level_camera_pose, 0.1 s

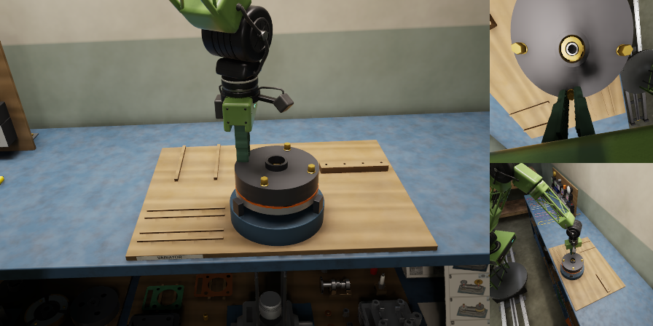R -19 411 699, 0 100 0, -12 0 -99, 11. Base. Camera 538, -2 51 86, 100 4 0
R495603425500600500488500401011 B500500500

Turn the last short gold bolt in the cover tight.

R495603425500600500454500411009
